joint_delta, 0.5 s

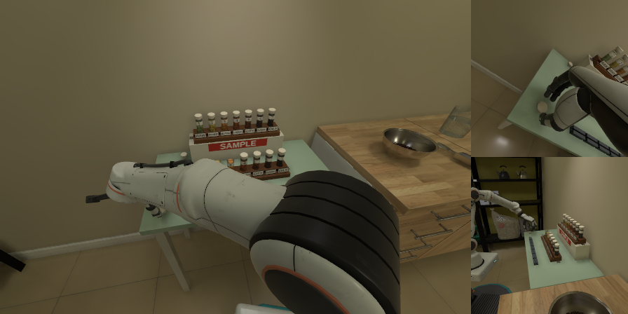R joints -63 13 104 -53 50 57, 409 505 48, 0 -1 -100, 95 30 0, 44, tips 21 33 177, 34 99 178, 9 99 178, -14 57 94, -30 56 85. Torso joints 355. Base. Head 7 38. Camera 26 170 614, 78 10 -62, 13 -99 0

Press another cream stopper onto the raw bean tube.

R498501501502492503501i500501500m500500500r500500500l500500500 B500500500
